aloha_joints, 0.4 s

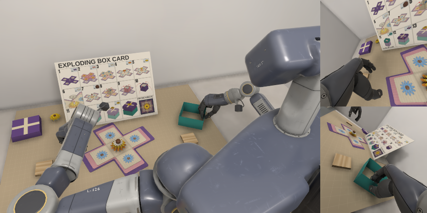R joints 66 34 -60 100 65 -75 -39, 495 -206 51, 17 17 -97, 67 70 24, 0, tips 15 40 124, 24 54 125, 6 54 125, -10 43 56, -22 42 51. L joints 66 86 -91 96 54 -69 61, 544 360 108, 0 0 -100, -91 -42 0, 60, tips 15 -9 125, 24 -85 126, 6 -84 125, -10 -40 66, -22 -39 59. Torso joints 539. Camera -149 405 816, 67 -38 -64, -48 -87 2
[1.159, 1.500, -1.591, 1.678, 0.943, -1.203, 1.066, 0.63, 0.015, -0.009, 0.125, 0.024, -0.085, 0.126, 0.006, -0.084, 0.125, -0.010, -0.040, 0.066, -0.022, -0.039, 0.059, 1.150, 0.593, -1.052, 1.747, 1.129, -1.305, -0.680, 0.00, 0.015, 0.040, 0.124, 0.024, 0.054, 0.125, 0.006, 0.054, 0.125, -0.010, 0.043, 0.056, -0.022, 0.042, 0.051, 0.539]

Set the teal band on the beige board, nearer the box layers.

[1.159, 1.500, -1.591, 1.678, 0.943, -1.204, 1.066, 0.63, 0.015, -0.009, 0.125, 0.024, -0.085, 0.126, 0.006, -0.084, 0.125, -0.010, -0.041, 0.065, -0.021, -0.039, 0.059, 1.151, 0.594, -1.052, 1.747, 1.130, -1.305, -0.680, 0.08, 0.015, 0.035, 0.124, 0.024, 0.059, 0.125, 0.006, 0.059, 0.125, -0.011, 0.042, 0.056, -0.021, 0.041, 0.052, 0.539]
